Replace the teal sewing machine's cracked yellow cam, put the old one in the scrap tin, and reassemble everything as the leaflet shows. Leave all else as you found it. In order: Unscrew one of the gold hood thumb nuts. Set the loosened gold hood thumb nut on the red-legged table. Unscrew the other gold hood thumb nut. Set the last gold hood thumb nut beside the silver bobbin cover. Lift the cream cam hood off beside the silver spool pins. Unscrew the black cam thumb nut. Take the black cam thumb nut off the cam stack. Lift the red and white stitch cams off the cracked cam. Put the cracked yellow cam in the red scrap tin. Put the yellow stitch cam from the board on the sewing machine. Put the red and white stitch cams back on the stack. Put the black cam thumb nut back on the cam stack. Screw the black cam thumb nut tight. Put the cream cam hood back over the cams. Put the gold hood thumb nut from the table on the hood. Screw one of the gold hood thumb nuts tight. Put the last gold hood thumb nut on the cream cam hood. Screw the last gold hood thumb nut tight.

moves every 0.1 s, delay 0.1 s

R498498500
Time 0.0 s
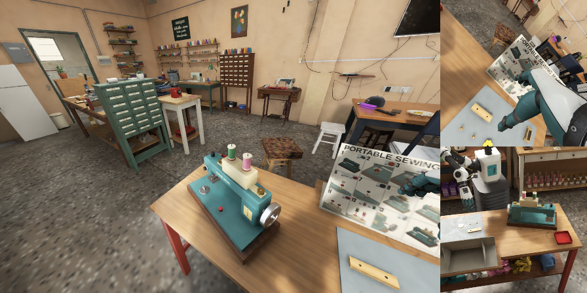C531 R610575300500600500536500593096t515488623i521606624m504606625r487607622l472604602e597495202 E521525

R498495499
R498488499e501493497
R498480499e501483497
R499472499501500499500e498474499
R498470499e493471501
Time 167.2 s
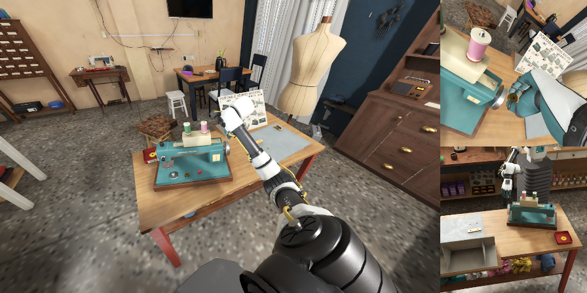C540 R510606402500600500483500598015t515533624i521562625m504564625r488559622l472561609e547604322 E461538

R467503506
R481508503
R493507501
R498502500
hold
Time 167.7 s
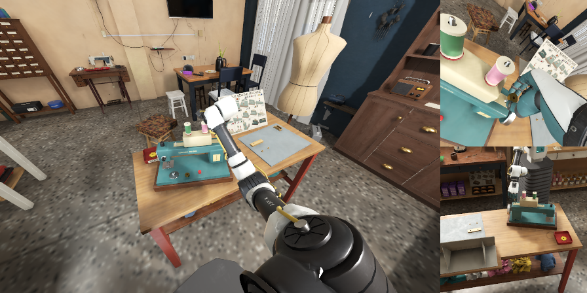C540 R500608405500600500483500598015t515533624i521562625m504564625r488559622l472561609e533606322 E461538

hold
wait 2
R500498498
hold
R501498497
hold
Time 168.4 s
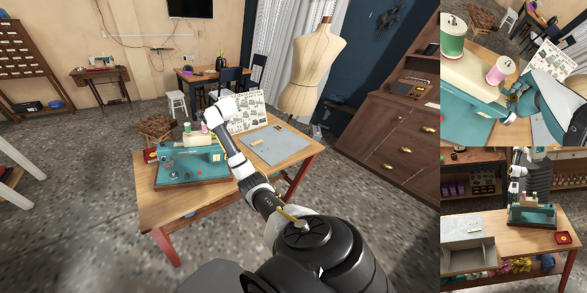C540 R500608405500600500483500598015t515533624i521562625m504564625r488559622l472561609e533606321 E461538

R500498498
hold
hold
R499501499
R499504500499500500500
R500505499
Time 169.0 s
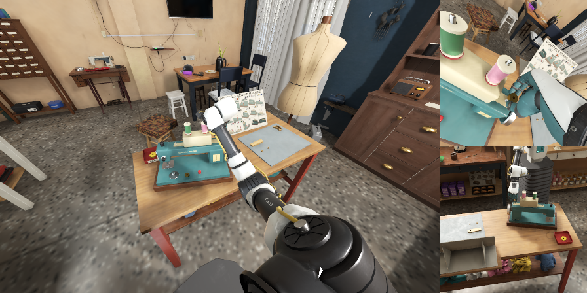C540 R500610405500600500483500598015t515533624i521562625m504564625r488559622l472561609e533606321 E461538

R500502499
R500501498
R499500498
hold
R500499498
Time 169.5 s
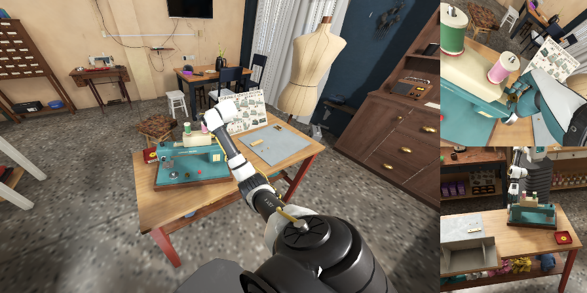C540 R500611405500600499483501598015t515533624i521562625m504564625r488559622l472561609e533607321 E461538

R501499498
R501499499
R500499500
R499499500
R498498499
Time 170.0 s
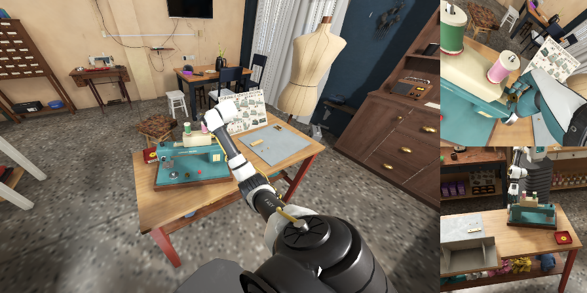C540 R500612405500600499483501598015t515533624i521562625m504564625r488559622l472561609e533607321 E461538

R498498497
R499498497
R500499498
hold
hold
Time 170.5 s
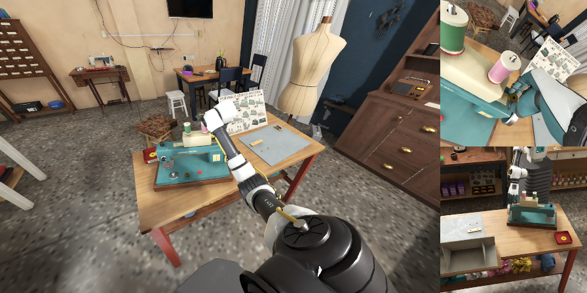C540 R500612405500600499483501598015t514533624i521562625m504564625r488559622l472561609e533607320 E461538

Rm501491496
hold
hold
R500501499
R500504499t501513496i500493498m500493498
Rt500504499i500498499m500498499
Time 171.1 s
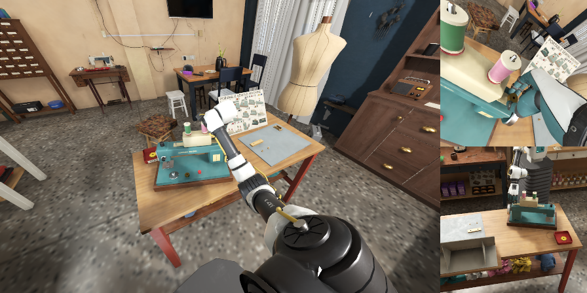C540 R500612405500600499483501598015t514533624i521562625m505564625r488559622l472561609e533607320 E461538

Rt500499500i500501500m500501500r500501500l500501500
Rt500497500i500503500m500503500r500504500l500504500
Rt500496500i500505500m500505500r500506500l500506500
Rt500484500i500515500m500514500r500513500l498517500
Rt501486500i500512500m500510500r500511500l499515500
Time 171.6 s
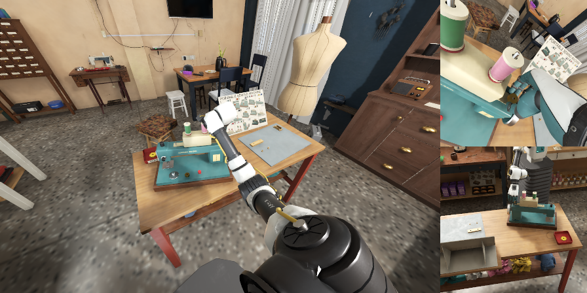C540 R500614405500600499483501598022t514529624i521565625m504568625r488563622l473564609e534608320 E461538

Rt501490500r500512500l500511500
Ri500502500
Rl501501500
R500499499i500500501
R501500504
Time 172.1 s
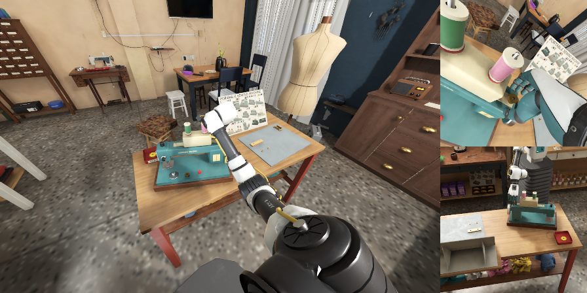C540 R500613405500600499483501598046t515516624i521577625m504577625r487578622l472580609e534608320 E461538

R502502510
R502500508
hold
hold
R500498498
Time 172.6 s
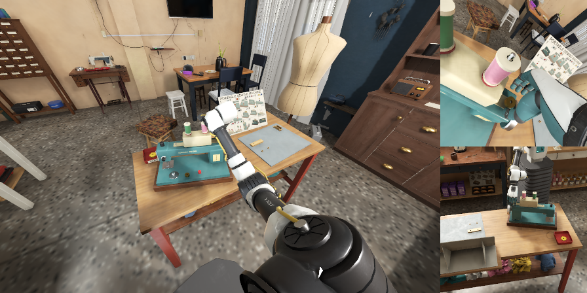C540 R501614408500600499483501598046t515516624i521577626m504577625r487578622l473580609e533606321 E461538

hold
R495499502
R485498507501501500500
R483498513t500501500
R490498519
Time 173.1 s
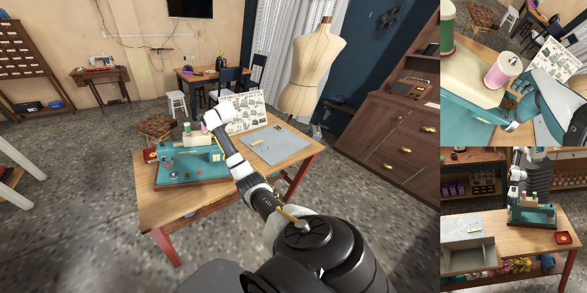C540 R497615410500600500483500599050t514512624i521577626m504577625r487578622l473580609e527605322 E461538

R505498521t500506500
R520498515t498508500
R527498502
R525498485t492502499
R511499475t493496500
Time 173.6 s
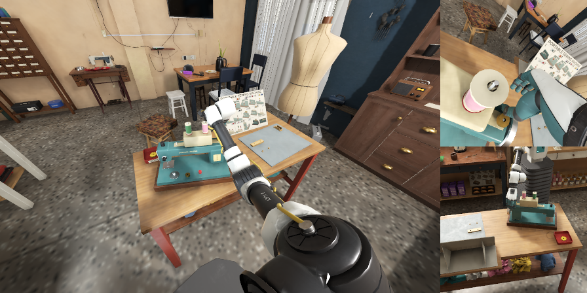C540 R503614416500600500484500599039t518523624i521577626m504577625r488578622l473580609e533602324 E461538

R493498474t496494500
R479498485t500496500
R474499498t502497500
R479499510t506499501
R490498520t507504501
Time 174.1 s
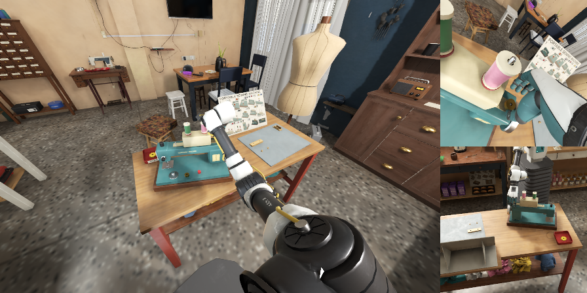C540 R497615410500600500483500599051t511511624i521577626m504577625r488578622l473580609e527605322 E461538

R506498522t505506500
R520498516t501508500
R527498501t498507499
R525498485t494503500
R511499475t492497500
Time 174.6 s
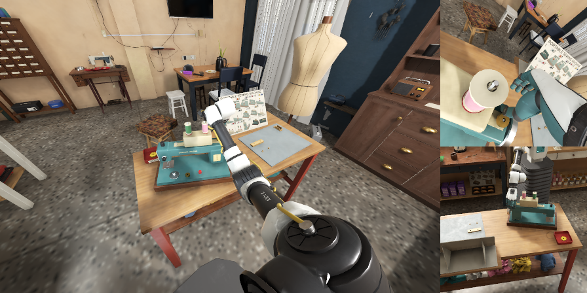C540 R503614416500600500484500599038t521524624i521577626m504577625r488578622l473580609e533602324 E461538

R493499474t494492501
R479498484t497492500
R474499497t501494500
R478499510t504496500
R490498520t506502501
